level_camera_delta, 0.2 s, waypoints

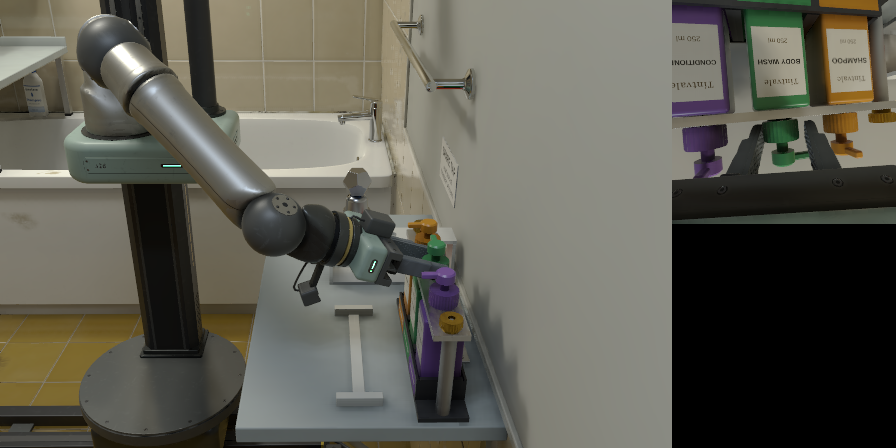R 128 422 753, 90 36 24, -26 0 97, 42. Camera 572, 0 44 90, 100 0 0

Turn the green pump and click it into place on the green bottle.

R507500502500500500499
